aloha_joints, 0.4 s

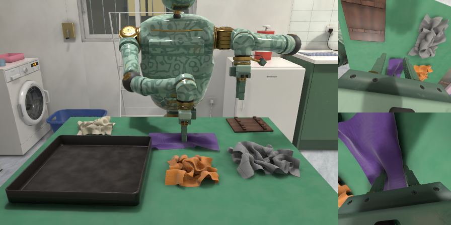R joints 65 -6 -62 67 89 -126 11, 505 48 16, 0 -2 -100, -100 -3 0, 49. L joints 94 61 -80 122 118 -111 6, 457 267 173, 17 0 -99, 99 0 17, 46. Torso joints 282. Base. Camera 1461 57 479, -93 -7 -36, -7 100 -1
[1.639, 1.071, -1.390, 2.131, 2.059, -1.936, 0.110, 0.42, 1.127, -0.099, -1.082, 1.165, 1.548, -2.191, 0.199, 0.44, 0.282, 0.000, 0.000, 0.000]

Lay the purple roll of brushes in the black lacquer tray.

[1.640, 1.070, -1.390, 2.131, 2.059, -1.936, 0.110, 0.42, 1.133, -0.101, -1.080, 1.162, 1.561, -2.201, 0.204, 0.39, 0.282, 0.000, 0.000, 0.000]
